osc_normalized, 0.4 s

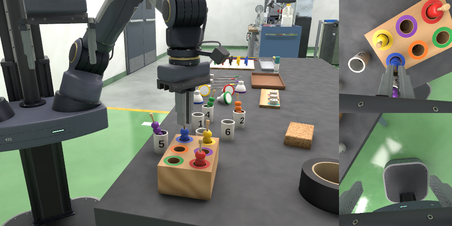R 438 78 237, 0 0 -100, 0 -100 0, 110. L 565 298 109, 1 0 -100, 26 -97 0, 7. Camera 1066 16 324, -85 42 -33, 44 90 -1

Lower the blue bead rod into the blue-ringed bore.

[0.000, 0.000, 0.000, 0.000, 0.000, 0.000, -1.00, 0.001, 0.000, 0.000, -0.003, 0.012, 0.000, 0.48]
